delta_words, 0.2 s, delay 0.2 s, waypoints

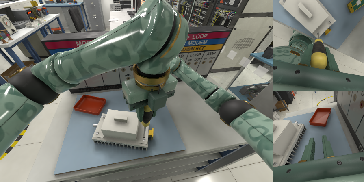R -7 364 410, -87 46 -19, -22 0 98, 20. L 28 264 178, 0 100 -1, 92 0 40, 29. Base. Head -7 44. Camera 493, 0 70 72, 100 0 0

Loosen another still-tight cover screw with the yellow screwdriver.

R left 1 L right 1 down 12 near 4 ccw 1 close 29 B500500500
